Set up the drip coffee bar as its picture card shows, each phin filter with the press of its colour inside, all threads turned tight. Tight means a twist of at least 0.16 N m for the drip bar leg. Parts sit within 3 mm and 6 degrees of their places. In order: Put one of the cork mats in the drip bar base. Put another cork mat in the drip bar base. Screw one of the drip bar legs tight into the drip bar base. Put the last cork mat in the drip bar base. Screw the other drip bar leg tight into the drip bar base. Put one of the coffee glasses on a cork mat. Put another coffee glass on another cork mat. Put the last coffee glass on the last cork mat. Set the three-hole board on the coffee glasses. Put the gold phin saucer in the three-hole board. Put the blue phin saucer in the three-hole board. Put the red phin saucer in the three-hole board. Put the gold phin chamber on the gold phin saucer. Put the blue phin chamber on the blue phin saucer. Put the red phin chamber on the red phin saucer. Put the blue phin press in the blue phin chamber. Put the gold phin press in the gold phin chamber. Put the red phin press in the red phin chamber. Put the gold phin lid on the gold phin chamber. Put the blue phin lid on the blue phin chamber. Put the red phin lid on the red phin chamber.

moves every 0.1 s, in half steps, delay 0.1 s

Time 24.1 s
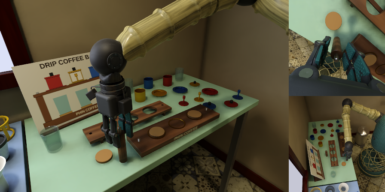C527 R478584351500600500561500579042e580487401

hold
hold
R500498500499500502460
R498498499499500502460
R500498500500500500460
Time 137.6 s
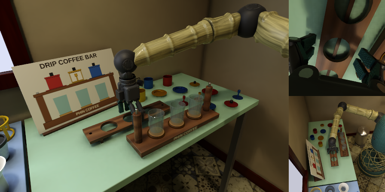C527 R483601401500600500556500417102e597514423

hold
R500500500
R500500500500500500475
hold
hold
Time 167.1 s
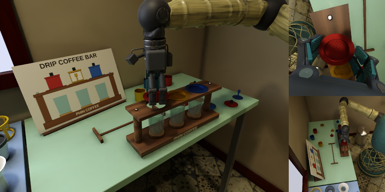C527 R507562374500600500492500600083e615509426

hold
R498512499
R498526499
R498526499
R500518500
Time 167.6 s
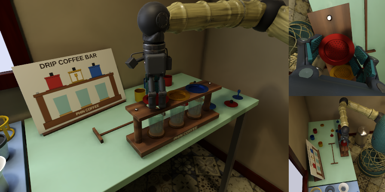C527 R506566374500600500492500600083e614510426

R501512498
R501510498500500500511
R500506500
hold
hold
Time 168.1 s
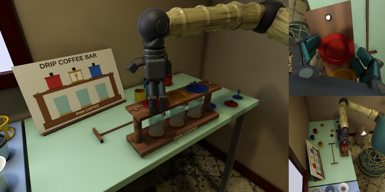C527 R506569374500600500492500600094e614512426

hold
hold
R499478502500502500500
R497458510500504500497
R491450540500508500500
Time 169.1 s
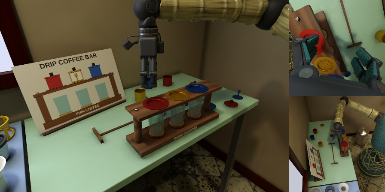C527 R502556396500600499510501600085e618509426

R480508604503530499500
R478518603502532501496
R480530599502532501500
R479540597502530501500
R479548592502530501500
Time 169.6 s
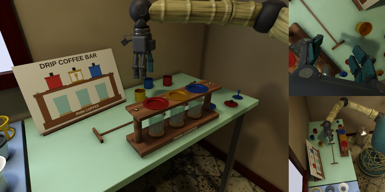C527 R497560424500600499537501593076e617511427

R480554590502528501500
R481558589502526501500
R483558585502524501500
R485560571503518499500
R488558552504512500500
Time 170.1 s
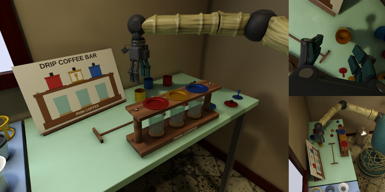C527 R492575448500600498559501581076e611519428

R491548527504508502500
R498534508
R500516500
R499506497
hold
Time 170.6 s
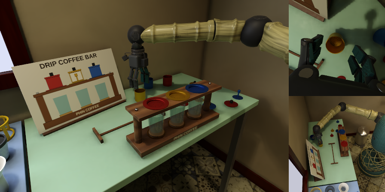C527 R491584453500600500562500578076e609525429

hold
R499520497500500500494
R498540495
R498546495
R499536497e500524504
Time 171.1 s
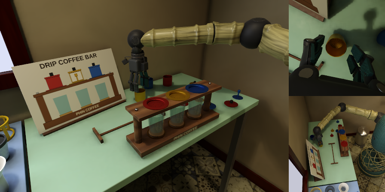C527 R491590452500600500562500578070e609526429

R499530497
R500528500
R500516500
hold
hold
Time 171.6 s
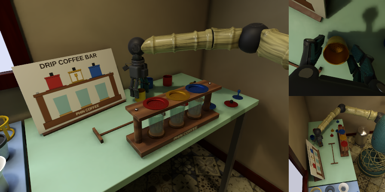C527 R491597452500600500562500578070e609531430

R498498499500500500480
hold
hold
hold
R501500498
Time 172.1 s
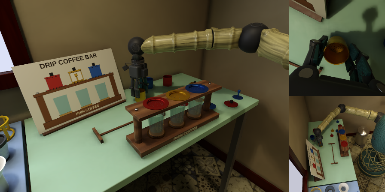C527 R491596452500600500562500578055e608531430

hold
hold
hold
R501478498
R503452495
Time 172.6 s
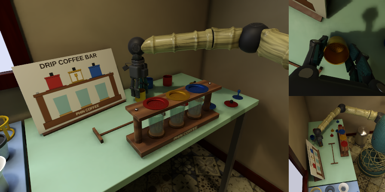C527 R491596452500600500562500578055e609531430

R512426481
R520416463
R526412452
R531414446
R532414444
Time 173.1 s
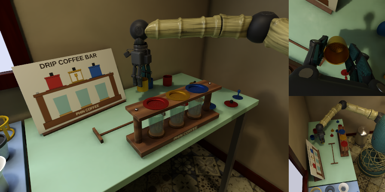C527 R496576444499600500562500578055e614521429

R531416442
R531418442
R535420439
R537424434
R539432430e532470494
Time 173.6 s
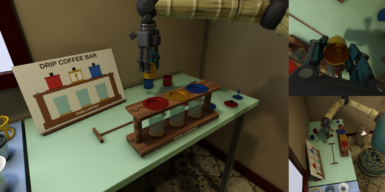C527 R505554428499600500562500578055e623509427

R542444423
R546458416
R550478413
R551494409
R551510409
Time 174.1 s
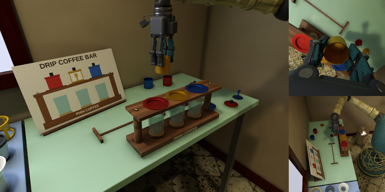C527 R517543406499600501562500578055e633501425

R548520412
R541530426
R529538445
R517540470e505520507
R505532489
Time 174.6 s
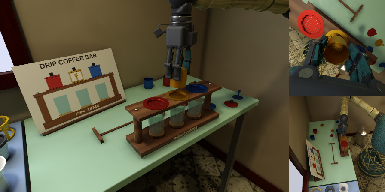C527 R527550387499600500562500578055e641500425

R500518500
hold
hold
hold
R497512501
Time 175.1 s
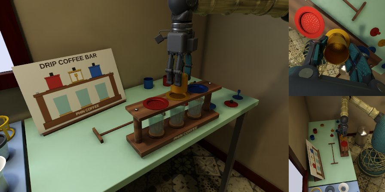C527 R527553387500600499562501578055e641503426

R497522501
R497526501
R500520500
R500516500
R500514500502500501511
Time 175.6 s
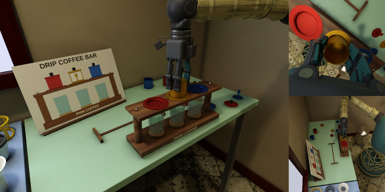C527 R527559387500600499562501578055e640505427

hold
hold
hold
hold
hold
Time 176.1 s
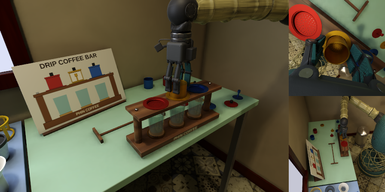C527 R527560387500600500562500578066e640505427

R498476499
R499454502
R496440518
R489444539502502501503
R482458569503506504500
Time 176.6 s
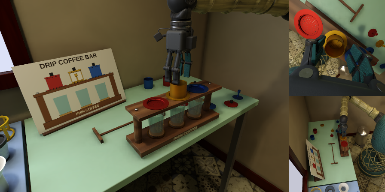C527 R527550390499600500563500578066e641502426

R477474591503506504500
R476482604504506504500e499514506
R475486606506508505500
R473490605506508505500
R473496605507508508504
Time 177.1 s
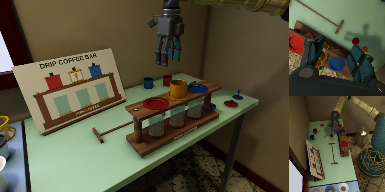C527 R521544413496600503567501575069e641503426

R473506605507510508500
R474516607510510507503
R473524605510510507500
R473530600510510507500
R476540598510508507500
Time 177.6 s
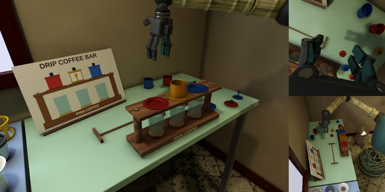C527 R514547444490599510573501568075e638506427

R475548597510508507500e481534511
R475554595510510507500
R475558590508510506500
R477560587508508506500
R477562587508508506500
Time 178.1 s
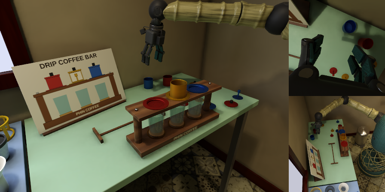C527 R508560470486598517579500562075e632514430

R477564587508508506500
R478564585508506506500
R482564569507504504500
R487560554505504503500
R491550527
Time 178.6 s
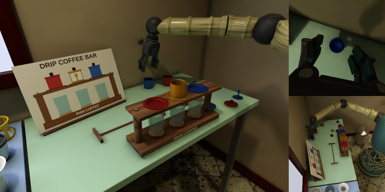C527 R503575490484596522582500557075e623523431

R496534509504502502500
R498518499
hold
hold
hold
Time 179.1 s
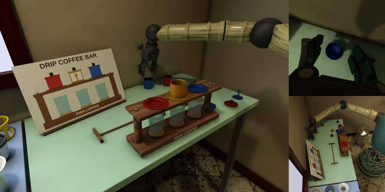C527 R502583494483596524583500556075e622527432

hold
hold
R496498498
hold
hold
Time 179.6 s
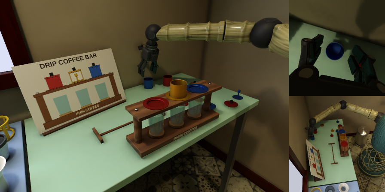C527 R502583494483596524583500556075e621527432

R501500498
hold
R500502500500500500495
R500520500
R500540500
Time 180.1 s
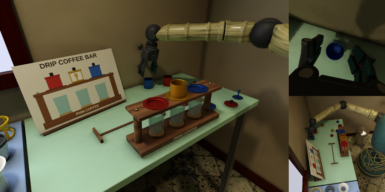C527 R502584494483596524583500556071e621527432

R500546500e503526504
R500540500e503526504
R501532498
R500524500
R500514500
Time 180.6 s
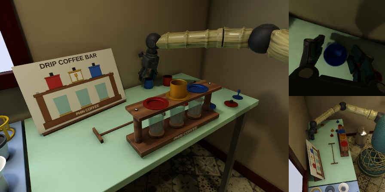C527 R502594494483596524583500556070e622532433

hold
R499500497
R499498497500500500480
hold
hold
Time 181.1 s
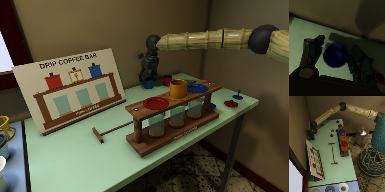C527 R502595494483596524583500556066e622533433

hold
hold
hold
hold
hold
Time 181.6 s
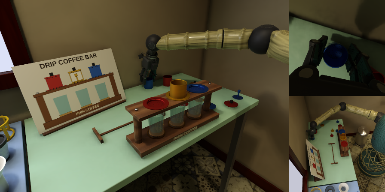C527 R502595494483596524583500556056e622533433

R501478498
R504454493
R511430472500498500500
R521418452
R531418442500496500500
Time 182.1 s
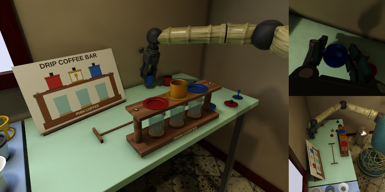C527 R504585490483595524582500557056e624529432

R533420434
R534424432498496499500
R534424430499496497500
R534426430498496499500e546470493
R534426430498496499500
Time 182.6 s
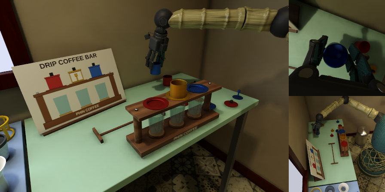C527 R512566474482595524581500559056e638517431

R535430428498496499500
R537434425498496499500
R538442418499494497500
R542450416499494497500
R543460412498496499500e543484490
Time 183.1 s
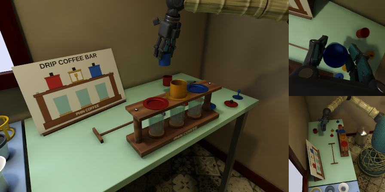C527 R522547452481595524578500563056e651509428

R545468409498496499500e545490491
R546482407498496499500
R545492404498496499500
R546502402498496499500
R547510405498496499500
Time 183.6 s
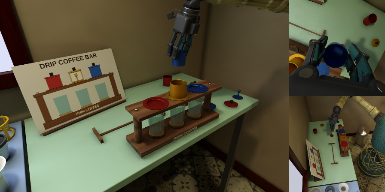C527 R535542427480595523575500566056e663505425

R547516405498496499500e535504493
R545518409e529504494
R536526422496498498500e521506497
R527534442
R515536470499498497500
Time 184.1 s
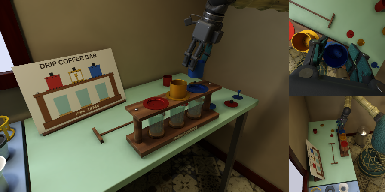C527 R546547404479595522574500568056e672505423

R504530491
R499516497
R498506499
hold
hold
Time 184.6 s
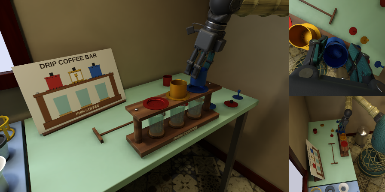C527 R547552401480596522573500568056e673507423

hold
hold
R500510500
R498522499
R498526499
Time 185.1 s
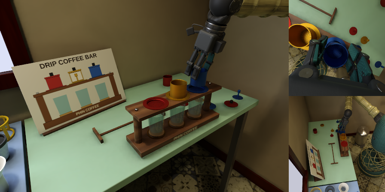C527 R547554402480596522573500568056e673507423

R498520499
R500516500
R500514500499500502511
hold
R501502498500500500500
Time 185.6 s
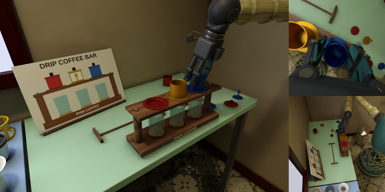C527 R547559402480596521573501568066e673509424

hold
hold
hold
hold
R498474499
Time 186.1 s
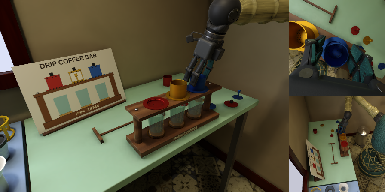C527 R547559402480596521573500568067e673509424

R498450504
R497438521e496486494
R493442546497502496500
R487458576496502496500
R484472597496504496503
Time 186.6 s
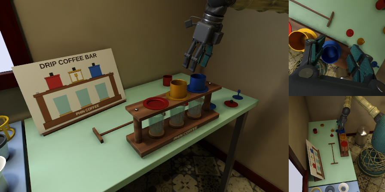C527 R546546409481596520574500568067e673506423

R483482607496504496500
R484488610496504496505
R484496610494504495500
R482504609495506493500e467514513
R482516609495506493500
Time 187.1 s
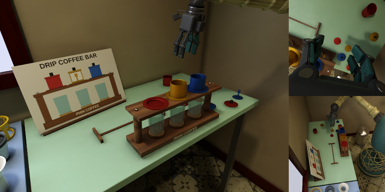C527 R542542435486598515576501565072e668507424

R482528605495506493504
R484540604494506495500
R484548601494506495500
R484556597495504493500
R484562590496504494500
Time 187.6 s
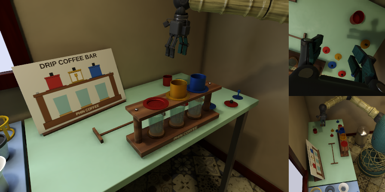C527 R538552466493599507579501561076e657511428

R485568589496506496500
R486570587496506496500
R485572589496504496500
R484572586496504496500
R487570572
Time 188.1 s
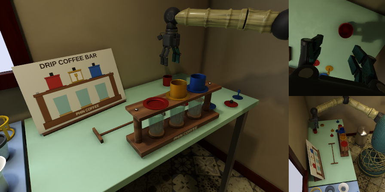C527 R534570490498600501582501557076e642519431

R490568556499502497500
R497554530
R497538510e496526504
R500518500
hold
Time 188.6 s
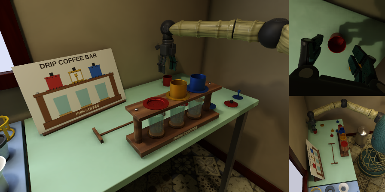C527 R533583500500600499583501556076e632528433

hold
hold
R500522500500500500494
R500544500
R501548498
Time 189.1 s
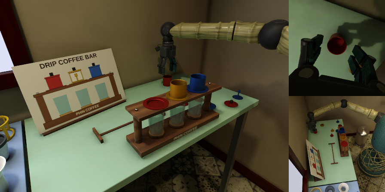C527 R533587500500600500583500556071e632529433

R501538498
R499530497
R498526499
R500516500
hold
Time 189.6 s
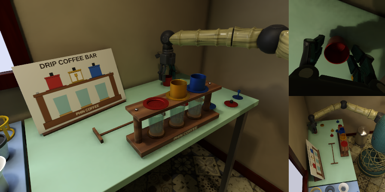C527 R533596500500600499583500556070e632534434

hold
R499498497500500500480
hold
hold
hold
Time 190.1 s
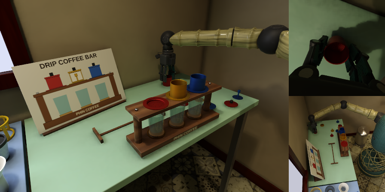C527 R533596500500600499583501556054e633534434

hold
hold
R499476497
R496454489
R485436463502496501500
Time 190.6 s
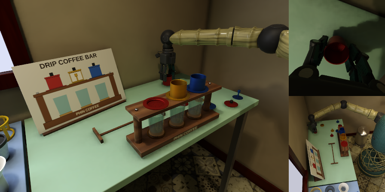C527 R533594500500600499583501556054e633533434

R474434436501494498500
R468440420501494498500
R465446413498492499500
R466450412498490499500
R464450411498490499500
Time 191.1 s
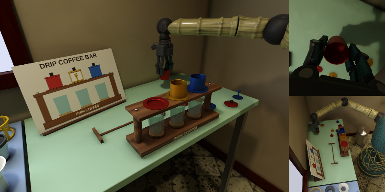C527 R525578481500600500579500561054e635524432

R463450408497490501500
R463450408497490501500
R464452411500490500500
R464450411500490500500
R463450408498488499500
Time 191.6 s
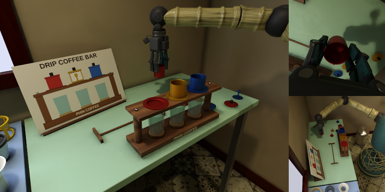C527 R517566460500600500574500567054e633516430

R464450411498488499500e473478491
R464452411498488499500
R466452412498488499500
R465452409500490500500
R468454406500490500500
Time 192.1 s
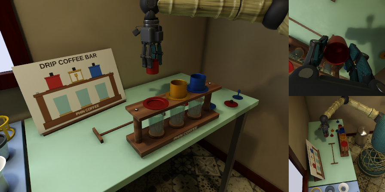C527 R506552433500600500565500576054e626509428

R474460404500488500500
R479464403497488501500
R485472399497490501500
R492480398498490499500
R502490396500490500500
